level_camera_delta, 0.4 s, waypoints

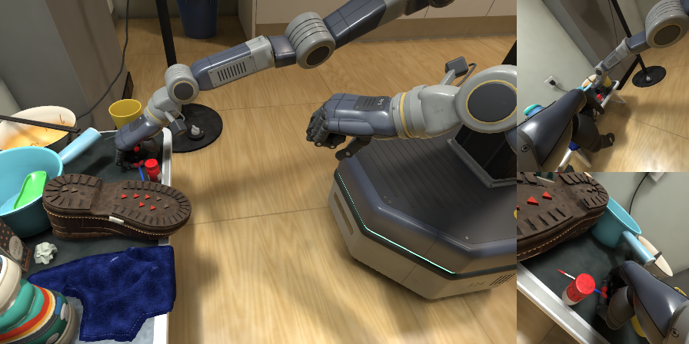R -274 535 529, -10 99 -4, -93 -11 -36, 0, tips 18 37 105, 20 52 108, 7 44 69, -10 40 61, -21 40 55. L 127 334 397, -23 95 21, 84 30 -45, 26, tips 15 -19 124, 15 -76 126, 6 -44 74, -10 -40 66, -22 -39 59. Camera 794, 2 71 70, 100 -3 0

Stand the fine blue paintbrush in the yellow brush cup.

R502488498500500500501t500504498i501494497m500500496r500501496l500500498 L500500500499501500501t500500500i501500500m500500500r500500500l501501500
